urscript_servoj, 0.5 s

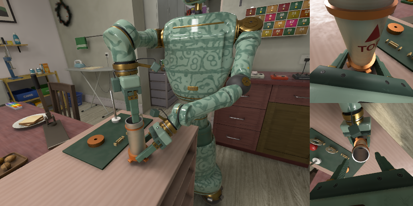R joints 95 10 -91 47 124 -107 118, 618 -118 187, -1 0 -100, 73 69 0, 79. L joints 50 -2 -58 53 -145 28 -28, 613 -116 28, 56 -64 -52, -81 -56 -19, 73. Torso joints 353. Base. Camera 960 111 379, -85 -37 -38, -38 92 -6
servoj([1.6576, 0.1769, -1.5935, 0.8215, 2.1724, -1.8700, 2.0515]) # right
rq_move(72) # right
servoj([0.8659, -0.0375, -1.0179, 0.9292, -2.5370, 0.4951, -0.4863]) # left
rq_move(86) # left
set_torso([0.353])
set_base([0.000, 0.000, 0.0000])

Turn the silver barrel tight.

servoj([1.6603, 0.1889, -1.5979, 0.8513, 2.1747, -1.8683, 1.8355]) # right
servoj([0.8651, -0.0375, -1.0176, 0.9290, -2.5340, 0.4929, -0.4882]) # left
rq_move(114) # left
